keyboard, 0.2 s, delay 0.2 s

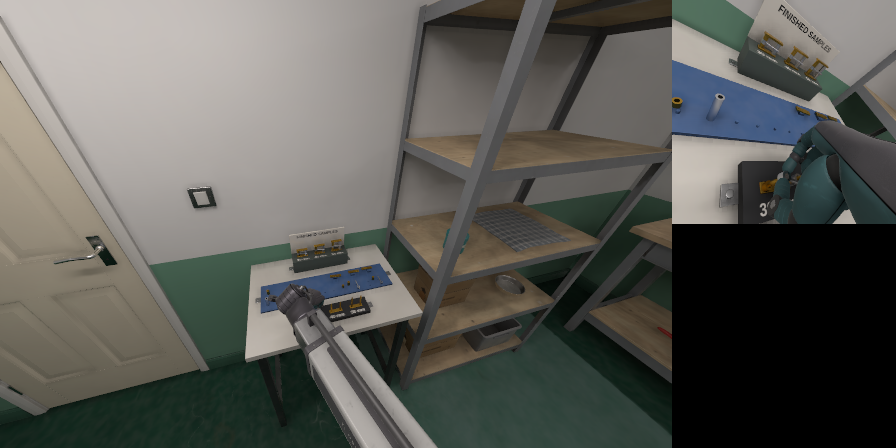R -98 728 539, 0 100 1, 38 -1 93, 0, tips 18 36 104, 19 58 104, 7 32 70, -8 28 64, -17 31 57. Base. Camera 783, 0 53 85, 100 0 0

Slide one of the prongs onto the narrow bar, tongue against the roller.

> f7
